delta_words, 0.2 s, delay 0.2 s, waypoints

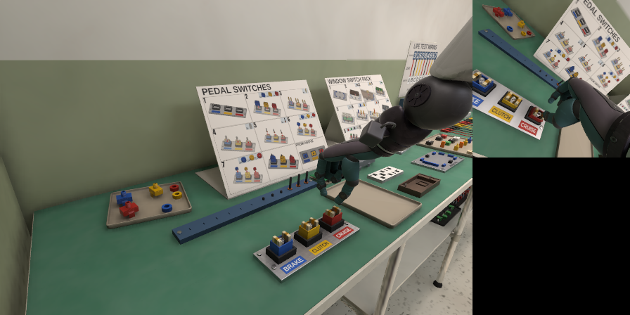R 194 255 449, -4 100 5, -58 -6 81, 10, tips 15 30 124, 15 64 126, 6 45 73, -10 42 64, -22 40 58. Base. Camera 330, 0 36 93, 100 0 0

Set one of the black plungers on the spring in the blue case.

R left 35 up 8 away 93 tipaway 0 close 1t500500500i500500500m500499502r500498501l500500501 B500500500
